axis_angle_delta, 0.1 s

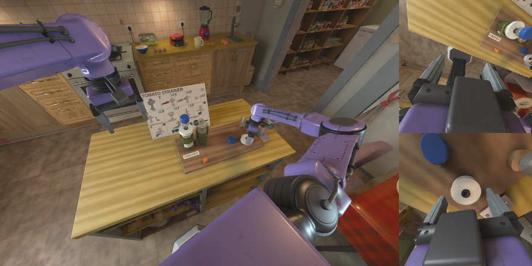R 403 -598 59, 0 0 -100, 63 -78 0, 94. L 490 -15 425, 0 0 -100, 0 -100 0, 94. Base. Camera 116 -42 718, 55 -35 -76, -54 -84 0

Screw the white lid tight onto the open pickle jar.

right position: 0.1 0.1 -0.3; rotation: -0.49 -0.83 0.28 0.3
left position: -0.1 0.0 0.0; rotation: 0.01 -1.00 -0.07 0.1
base: 0.0 0.0 0.0
